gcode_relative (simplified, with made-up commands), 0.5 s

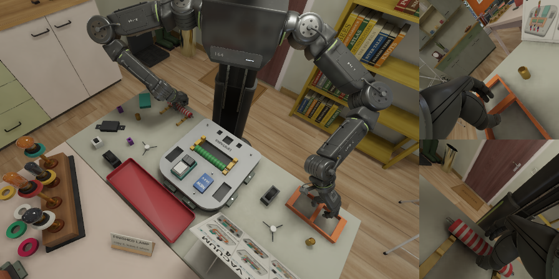R 144 -235 34, 0 0 -100, -91 41 0, 39, tips 13 13 104, 20 64 105, 6 65 105, -9 33 56, -18 33 50. L 498 426 60, 0 0 -100, -48 -88 0, 32, tips 13 -17 104, 20 -61 105, 5 -61 105, -8 -34 56, -18 -33 50. Base. Camera 835 73 813, -56 -12 -82, -26 96 4

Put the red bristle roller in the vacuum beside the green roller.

T1 G91 G1 X-0.4 Y-0.2 Z-4.7 A0.0 B0.2 C0.0 S22.6
T1 M100 (thumb) -0.8 6.1 0.1
T1 M100 (index) 0.0 -8.5 0.0
T1 M100 (middle) 0.0 -9.5 0.0
T2 G91 G1 X0.0 Y0.0 Z0.0 A0.0 B0.0 C0.0 S31.8
